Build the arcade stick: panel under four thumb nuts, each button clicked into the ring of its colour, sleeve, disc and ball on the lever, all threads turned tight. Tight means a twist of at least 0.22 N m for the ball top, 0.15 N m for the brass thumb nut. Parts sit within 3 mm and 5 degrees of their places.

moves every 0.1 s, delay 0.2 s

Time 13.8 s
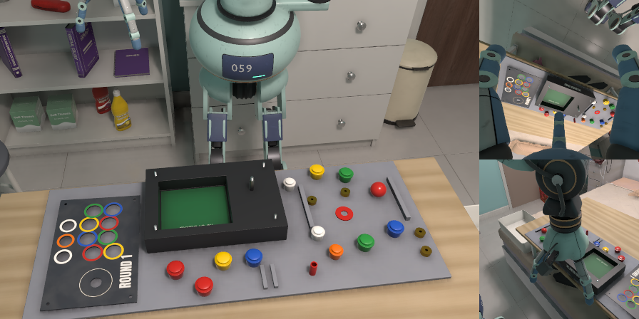C544 R439623476501600500600499504142t500418647i571541647m429541647e493523533

hold
B505500500
B517500500
B532500500
B545500501
B554500501
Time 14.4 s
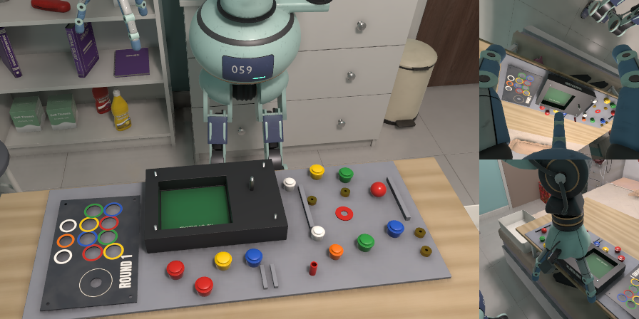C544 R439623471501600499600499504142t500418647i571541647m429541647e494523526

B556500500
B553500500
B543500501
B530500501
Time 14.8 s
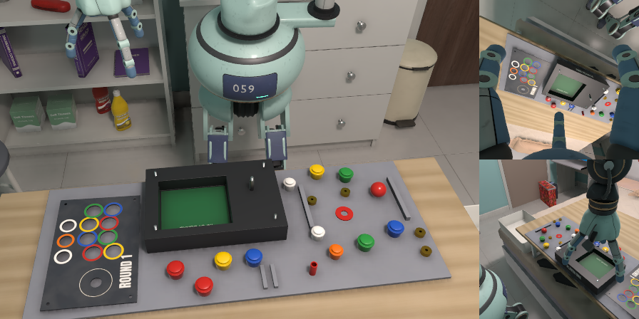C544 R440623449501600500600499504142t500418647i571541647m429541647e494523509

B514500500
hold
hold
hold
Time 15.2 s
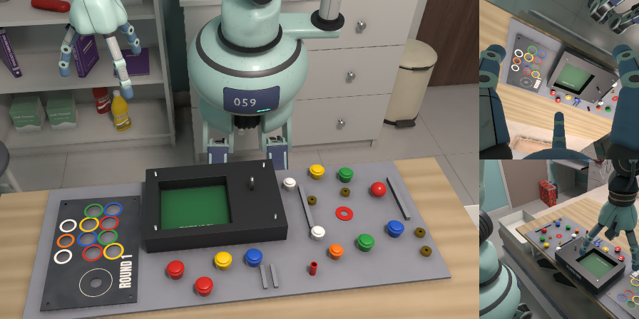C544 R441623438501600500600499504142t500418647i571541647m429541647e495523494

hold
hold
hold
hold
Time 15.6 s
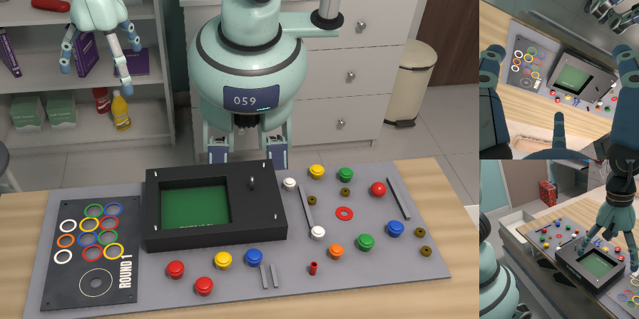C544 R441623438501600500600499504142t500418647i571541647m429541647e495523495

hold
hold
hold
hold
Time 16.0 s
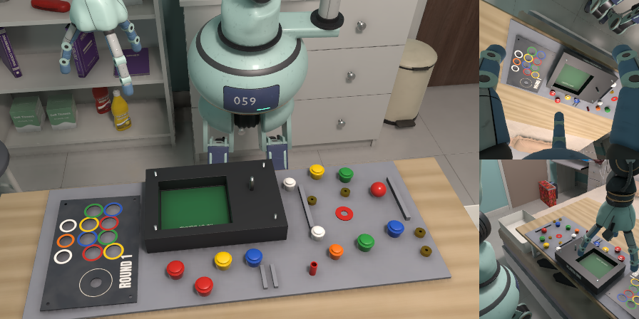C544 R441623438501600500600499504142t500418647i571541647m429541647e495523495

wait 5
R499500497500509500500t500509500i492495500m508495500
R499501495500518500500t500512500i490494500m510494500
R498505492500523500500t500511500i490495500m510495500
R498510490500526500500t500508499i491495499m509495499
R498514489500528500500t500506500i491495500m509495500
